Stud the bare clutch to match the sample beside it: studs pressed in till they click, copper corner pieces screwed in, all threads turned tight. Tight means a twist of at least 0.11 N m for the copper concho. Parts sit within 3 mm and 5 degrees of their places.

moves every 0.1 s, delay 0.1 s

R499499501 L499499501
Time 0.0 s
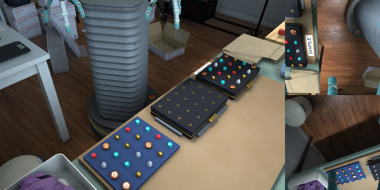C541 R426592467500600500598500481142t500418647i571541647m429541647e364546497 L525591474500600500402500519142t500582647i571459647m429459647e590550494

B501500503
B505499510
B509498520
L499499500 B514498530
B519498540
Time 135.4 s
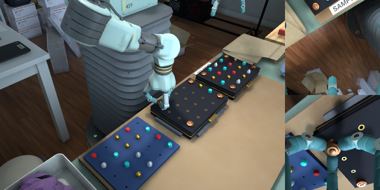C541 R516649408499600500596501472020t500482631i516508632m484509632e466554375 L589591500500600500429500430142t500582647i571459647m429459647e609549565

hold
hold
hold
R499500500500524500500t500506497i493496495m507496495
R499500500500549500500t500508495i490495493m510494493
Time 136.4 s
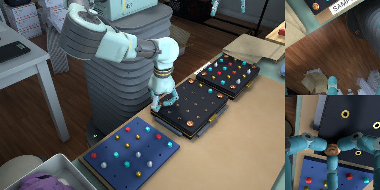C541 R516651408500600500536500407019t500482631i516508632m485508632e461564374 L589591500500600500429500430142t500582647i571459647m429459647e609549565

R497499500500582500500
R497499500500582500500
R497499500500582500500
R497499500500582500500
R497499501500582500500
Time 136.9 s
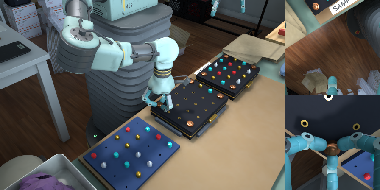C541 R516651408500600500433500426019t500481631i516507632m485508632e457574374 L589591500500600500429500430142t500582647i571459647m429459647e609549565

R497499501500581500500
R498499501500581500500
R498499501500581500500
R498499501500582500500
R498499502500582500500
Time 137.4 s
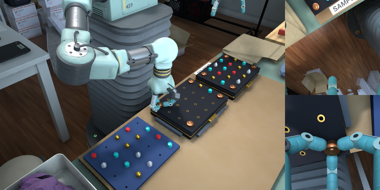C541 R516651408500600500403500526019t500481632i516507632m485508632e454583375 L589591500500600500429500430142t500582647i571459647m429459647e609549565

R498499502500582500500
R499499502500582500500
R499499501500582500500
R499499501500582500500
R499499501500581500500
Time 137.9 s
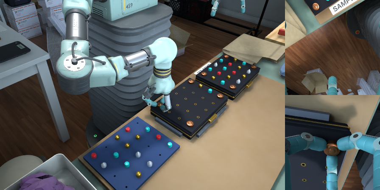C541 R516651409500600500480500598019t500481632i516507632m484508632e452593378 L589591500500600500429500430142t500582647i571459647m429459647e609549565

R499499501500581500500
R499499501500577500500
R499499501500557500500
R499499501500534500500
hold
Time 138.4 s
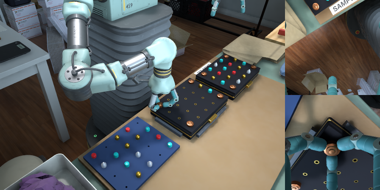C541 R516651409500600500570500572019t500482631i515508632m484508632e452602382 L589591500500600500429500430142t500582647i571459647m429459647e609549565

hold
hold
hold
R499499501500497500500t500506497i492497496m507495496
R499499501500491500500t500502499i497499499m503498499e501494497
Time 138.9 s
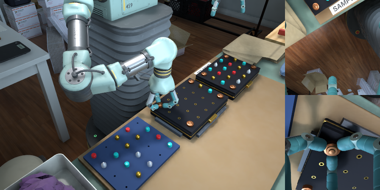C541 R516651409500600500576500566019t500481631i515508632m484508632e452602382 L589591500500600500429500430142t500582647i571459647m429459647e609549565

R499498501500472500500t500499500i501500500m499500500e501478489
R498498500500452499500t500498500i502501500m499501500
R498498500500435500500t500497500i503501500m498502500
R498499500500426500500t500497500i503501500
R499499500500421500500
